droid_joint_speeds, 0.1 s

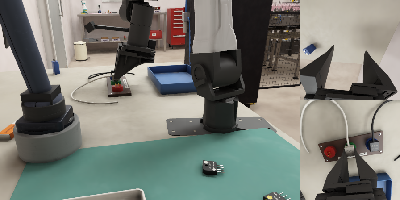R joints 28 10 116 50 78 110, 317 -79 38, -4 21 -98, 99 15 0, 19. L joints -1 28 72 83 88 2, 397 296 114, -5 -4 -100, -5 100 -3, 75. Camera -360 -160 220, 93 -2 -36, -3 -100 -2

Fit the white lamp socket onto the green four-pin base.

[0.00, 0.08, 0.03, -0.06, 0.00, 0.00, 0.88, 0.00, 0.00, 0.00, 0.00, 0.00, 0.00, 0.00]
